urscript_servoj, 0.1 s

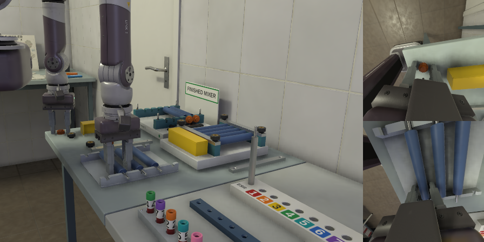R joints -6 22 71 87 -31 0 -53, 311 -163 25, 0 0 -100, 100 -1 0, 33. L joints 17 13 87 81 -48 0 101, 267 253 14, -1 -1 -100, 94 -34 -1, 36. Torso joints 841. Base. Camera 43 -875 339, 51 82 -25, 85 -52 3
servoj([-0.0993, 0.3855, 1.2316, 1.5251, -0.5378, -0.0022, -0.9280]) # right
rq_move(167) # right
servoj([0.3024, 0.2209, 1.5127, 1.4190, -0.8382, -0.0043, 1.7564]) # left
rq_move(156) # left
set_torso([0.841])
set_base([0.000, 0.000, 0.0000])

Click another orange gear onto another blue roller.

servoj([-0.0997, 0.3865, 1.2285, 1.5271, -0.5376, -0.0018, -0.9278]) # right
servoj([0.2984, 0.2132, 1.5244, 1.4105, -0.8357, 0.0014, 1.7580]) # left
set_base([0.000, 0.000, -0.0001])
